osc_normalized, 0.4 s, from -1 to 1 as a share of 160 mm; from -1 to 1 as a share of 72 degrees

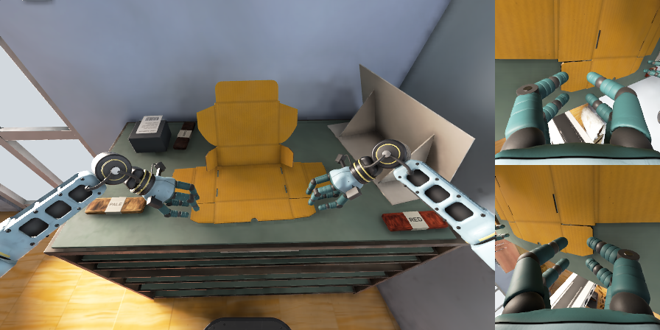R 448 -204 860, -2 57 -82, -5 -82 -57, 26, tips 19 -21 131, 19 21 131, -19 21 131, -19 -21 131. L 427 166 860, 5 -59 -81, 15 -79 59, 25, tips 19 21 131, 19 -21 131, -19 -21 131, -19 21 131. Base. Head 0 48. Camera 132 0 1363, 67 0 -74, 0 -100 0

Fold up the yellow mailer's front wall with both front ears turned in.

[-0.004, -0.004, -0.002, 0.007, -0.006, 0.014, 0.53, 0.000, 0.000, 0.000, 0.000, 0.000, 0.000, 0.000, 0.000, 0.000, 0.000, 0.000, 0.000, -0.005, 0.002, -0.002, -0.002, -0.005, -0.012, 0.56, 0.000, 0.000, 0.000, 0.000, 0.000, 0.000, 0.000, 0.000, 0.000, 0.000, 0.000, 0.000, 0.000, 0.000, 0.000, 0.000, 0.000]
